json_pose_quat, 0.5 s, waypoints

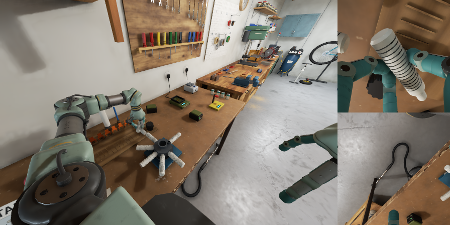R 366 -115 374, 0 0 -100, 0 100 0, 142, tips 0 -82 147, 71 41 147, -71 41 147. L 423 563 90, -1 0 -100, -69 73 0, 17, tips 0 26 146, 5 -10 139, -5 -10 140. Base. Head 38 36. Camera 95 56 630, 64 49 -59, 61 -79 0
{"right": {"position": [0.366, -0.115, 0.374], "rotation": [0.002, -0.001, -1.000, 0.000], "gripper": 0.142, "thumb": [0.000, -0.082, 0.147], "index": [0.071, 0.041, 0.147], "middle": [-0.071, 0.041, 0.147]}, "left": {"position": [0.423, 0.563, 0.090], "rotation": [0.003, 0.370, -0.929, 0.001], "gripper": 0.017, "thumb": [0.000, 0.026, 0.146], "index": [0.005, -0.010, 0.139], "middle": [-0.005, -0.010, 0.140]}, "base": [0.000, 0.000, 0.000], "head": [0.661, 0.630]}

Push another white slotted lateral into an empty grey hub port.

{"right": {"position": [0.365, -0.115, 0.374]}, "left": {"position": [0.446, 0.533, 0.102], "rotation": [0.005, -0.033, -0.999, 0.005], "gripper": 0.016, "thumb": [0.000, -0.010, 0.125], "index": [-0.017, 0.010, 0.118], "middle": [0.017, 0.010, 0.118]}}
